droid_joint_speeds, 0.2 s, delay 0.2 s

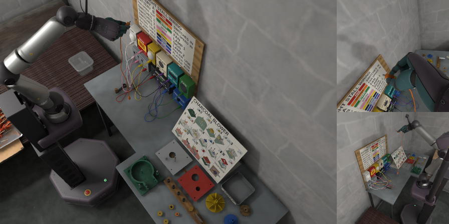R joints -12 -15 -21 75 -26 59 88, 466 -152 756, 81 17 -56, 20 -98 0, 1, tips 17 35 125, 16 57 126, 7 45 62, -10 43 56, -22 42 51. Torso joints 754. Base. Camera 30 -981 1634, 32 39 -87, 79 -62 1

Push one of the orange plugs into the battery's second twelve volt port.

[0.00, 0.00, 0.00, 0.00, 0.00, 0.00, 0.00, 1.00, 0.000, 0.000, 0.000, 0.000, 0.000, 0.000, 0.000, 0.000, 0.000, 0.000, 0.000, 0.000, 0.000, 0.000, 0.000, 0.000, 0.000, 0.000, 0.00]
